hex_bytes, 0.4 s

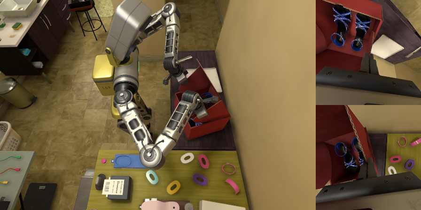R 203 797 440, 46 88 14, 24 3 -97, 2. L 124 809 659, 46 88 14, -34 3 94, 2. Base. Camera 1113, -5 85 53, 100 5 0

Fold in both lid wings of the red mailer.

7FF7FF7FC7F47EC804B8F806802801800800800FFF800800800
